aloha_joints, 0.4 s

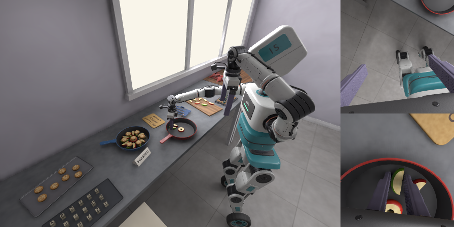R joints 83 3 -89 30 -94 84 32, 633 -117 885, 0 0 -100, -9 -100 0, 27. L joints 154 34 -108 94 143 -107 60, 326 164 1294, 0 0 -100, 0 -100 0, 128. Torso joints 388. Base. Camera 514 879 1718, 11 -82 -57, -99 -13 0
[2.687, 0.602, -1.882, 1.645, 2.498, -1.869, 1.040, 1.00, 1.448, 0.046, -1.549, 0.520, -1.649, 1.471, 0.566, 0.21, 0.388, 0.000, 0.000, 0.000]

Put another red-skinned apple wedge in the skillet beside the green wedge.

[2.688, 0.599, -1.882, 1.644, 2.499, -1.869, 1.041, 1.00, 1.522, 0.234, -1.531, 0.841, -1.630, 1.558, 0.712, 0.29, 0.388, 0.000, 0.000, 0.000]
